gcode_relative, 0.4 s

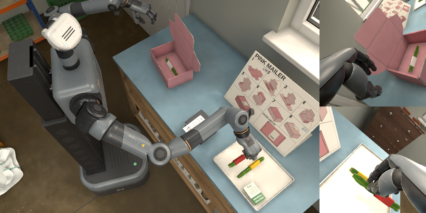R 694 -413 83, 0 1 -100, 37 -93 -1, 0, tips 16 42 123, 24 56 124, 6 55 125, -13 42 58. L 422 384 223, 25 0 -97, -88 42 -22, 38, tips 17 -20 123, 26 -74 125, 6 -74 124, -13 -40 67. Base. Camera 279 -788 1288, 6 51 -86, 97 -24 -7

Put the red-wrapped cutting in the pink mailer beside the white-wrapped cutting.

T1 G91 G1 X-3.0 Y6.0 Z24.8 A0.0 B0.0 C1.0 S0.0
T1 M100 (middle) 0.0 -1.0 -0.8
T1 M100 (ring) -0.1 0.9 -1.5
T2 G91 G1 X0.0 Y0.0 Z0.0 A0.0 B0.0 C0.0 S37.9
